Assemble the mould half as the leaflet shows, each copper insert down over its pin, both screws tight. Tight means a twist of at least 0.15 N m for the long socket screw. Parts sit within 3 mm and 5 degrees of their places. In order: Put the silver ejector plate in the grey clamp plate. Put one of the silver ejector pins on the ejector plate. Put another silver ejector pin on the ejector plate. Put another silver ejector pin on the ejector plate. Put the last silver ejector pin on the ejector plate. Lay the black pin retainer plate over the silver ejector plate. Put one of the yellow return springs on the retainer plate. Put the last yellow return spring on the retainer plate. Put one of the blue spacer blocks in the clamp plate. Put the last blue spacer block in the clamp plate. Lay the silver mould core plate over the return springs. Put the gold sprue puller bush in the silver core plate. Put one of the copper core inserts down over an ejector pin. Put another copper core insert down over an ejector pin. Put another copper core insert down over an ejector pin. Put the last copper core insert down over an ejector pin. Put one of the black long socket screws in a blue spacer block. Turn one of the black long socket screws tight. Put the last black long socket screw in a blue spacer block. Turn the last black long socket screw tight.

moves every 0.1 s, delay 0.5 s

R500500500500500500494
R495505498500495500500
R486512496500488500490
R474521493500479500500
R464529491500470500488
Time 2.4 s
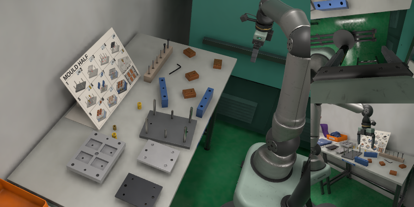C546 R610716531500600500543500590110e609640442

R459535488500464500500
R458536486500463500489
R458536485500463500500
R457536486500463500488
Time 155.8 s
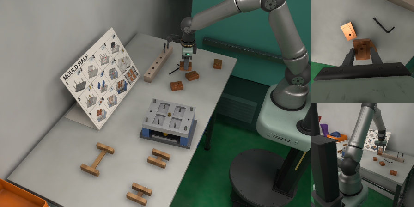C546 R537755557500600503502497600044e612652533

R488491439500476500500
R488492440500476499500
R488492440500475499500
R489492439500475500500
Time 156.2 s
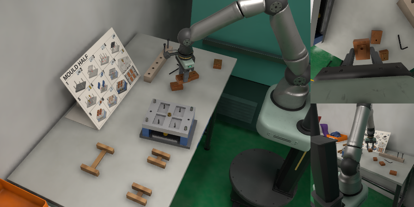C546 R531752530500600504464497593044e611651526

R489492440501475500500
R489494442501476500500
R490497447500479500500
R493506465500486500500
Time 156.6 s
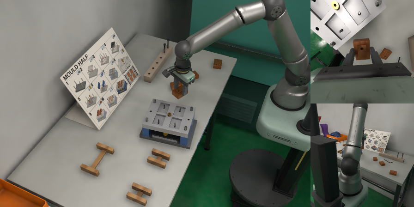C546 R525749500499600505429496570044e605654517

R497514484500493500500
R499511496
hold
hold
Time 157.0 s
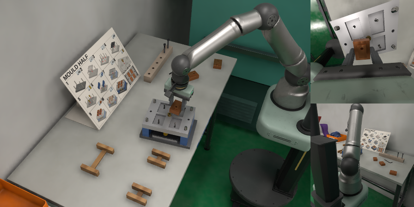C546 R521747477498600506409496542044e599659510

hold
hold
R501500500
R502503500499500501500
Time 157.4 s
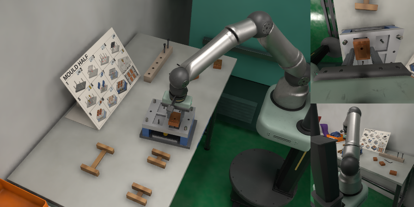C546 R519751467498600505404496529044e595663506

R502504501
R501505502
R500507501
R500509501
R500499500
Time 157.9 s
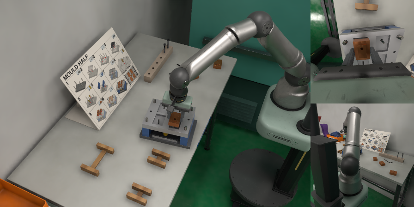C546 R519751467498600505405496530044e595663506

hold
hold
hold
hold
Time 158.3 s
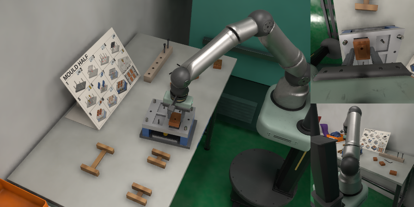C546 R519752467496600504405495530044e596662507

hold
R501498500
R502497500500501501500
R501497500
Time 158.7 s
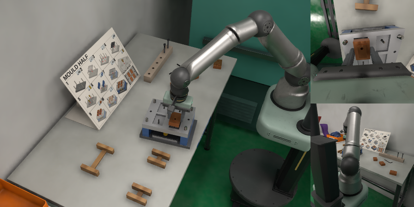C546 R519751467497600504405496530044e595663507

R500496500
hold
hold
hold
hold
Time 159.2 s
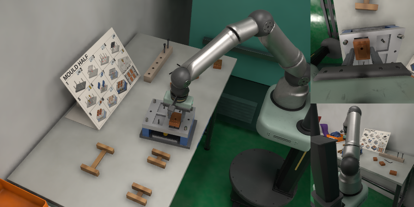C546 R520751467496600504405495530044e596662507

R500499500
R500502500500499500500
R501504500500499499500
R501504501
R500504501
R499504501
